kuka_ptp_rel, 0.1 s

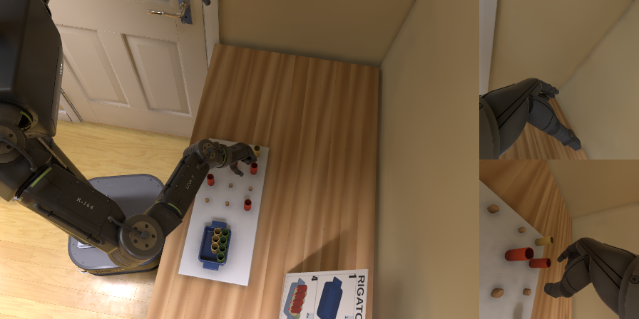R joints 56 35 -91 94 9 -47 35, 563 -99 95, 40 -29 -87, 68 73 6, 30, tips 13 10 104, 13 68 106, 5 36 62, -8 34 55, -18 33 50. L joints 138 50 -120 139 -133 75 6, 506 136 530, 74 -57 -34, -54 -82 19, 81, tips 13 10 103, 18 -89 104, 3 -89 105, -11 -90 102, -24 -88 86. Torso joints 926. Camera 476 -567 1165, 6 42 -91, 100 -9 2

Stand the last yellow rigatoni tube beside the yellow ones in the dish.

R: PTP_REL {A1 0.43, A2 -2.85, A3 -0.28, A4 -3.62, A5 1.48, A6 1.24, A7 -1.45}
R: GRIP(30.2)
